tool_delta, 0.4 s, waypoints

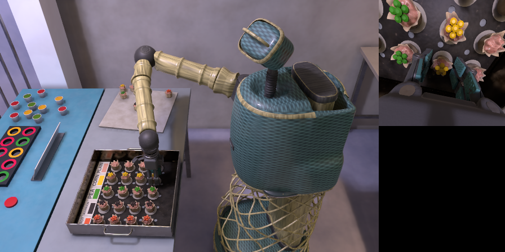R -221 1223 1071, 0 100 -1, 7 1 100, 52. Base. Camera 1261, -3 65 76, 100 5 0

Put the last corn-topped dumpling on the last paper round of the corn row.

R493500407 B500500500
